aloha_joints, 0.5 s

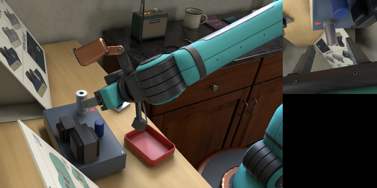R joints -12 -7 118 -58 58 93, 656 -42 940, 47 -63 -62, 80 59 0, 65. Camera 743 586 1396, -25 -78 -57, -97 24 10
[-0.201, -0.124, 2.065, -1.006, 1.008, 1.624, 0.59]

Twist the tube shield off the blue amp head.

[-0.104, -0.060, 2.058, -1.045, 0.900, 1.626, 0.43]
